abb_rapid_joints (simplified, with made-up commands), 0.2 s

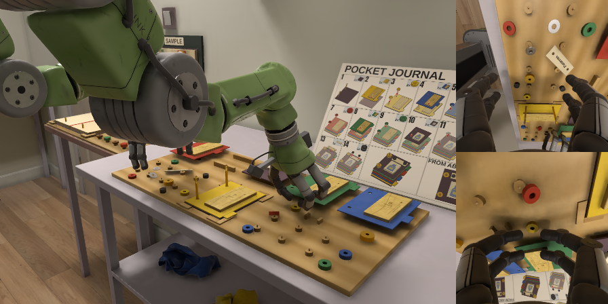R joints -16 -22 47 64 144 85 98, 501 -128 832, 34 -10 -93, 26 97 0, 24, tips 18 -20 130, 18 20 131, -18 20 131, -18 -20 131. L joints 10 -20 30 95 64 -135 -136, 386 195 878, 0 -22 -97, 100 1 0, 112, tips 18 63 147, 18 -65 147, -18 -65 147, -18 64 147. Torso joints 814. Base. Camera -100 -529 1183, 66 68 -33, 71 -70 -2
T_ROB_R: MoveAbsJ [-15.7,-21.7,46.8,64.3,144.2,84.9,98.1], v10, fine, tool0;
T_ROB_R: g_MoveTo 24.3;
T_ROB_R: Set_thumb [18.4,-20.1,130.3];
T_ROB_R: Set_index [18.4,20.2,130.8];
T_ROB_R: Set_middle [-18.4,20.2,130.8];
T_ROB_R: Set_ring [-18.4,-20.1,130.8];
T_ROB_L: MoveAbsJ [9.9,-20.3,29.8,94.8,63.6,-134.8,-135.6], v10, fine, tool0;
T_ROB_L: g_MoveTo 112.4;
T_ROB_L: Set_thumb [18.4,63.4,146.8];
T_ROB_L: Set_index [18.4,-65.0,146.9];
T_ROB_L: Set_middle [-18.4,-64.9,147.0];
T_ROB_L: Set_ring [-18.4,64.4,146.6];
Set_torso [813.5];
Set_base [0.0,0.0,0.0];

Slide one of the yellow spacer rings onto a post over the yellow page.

T_ROB_R: MoveAbsJ [-15.8,-21.0,46.0,62.2,144.9,82.1,99.6], v80, fine, tool0;
T_ROB_R: g_MoveTo 24.2;
T_ROB_R: Set_thumb [18.4,-20.1,130.2];
T_ROB_R: Set_index [18.4,20.3,130.1];
T_ROB_R: Set_middle [-18.4,20.3,130.1];
T_ROB_R: Set_ring [-18.4,-20.3,130.2];
T_ROB_L: MoveAbsJ [9.9,-20.2,29.7,94.8,63.4,-134.6,-135.7], v10, fine, tool0;
T_ROB_L: g_MoveTo 93.7;
T_ROB_L: Set_thumb [18.4,55.2,146.7];
T_ROB_L: Set_index [18.4,-54.0,146.9];
T_ROB_L: Set_middle [-18.4,-53.9,147.0];
T_ROB_L: Set_ring [-18.4,52.4,146.6];
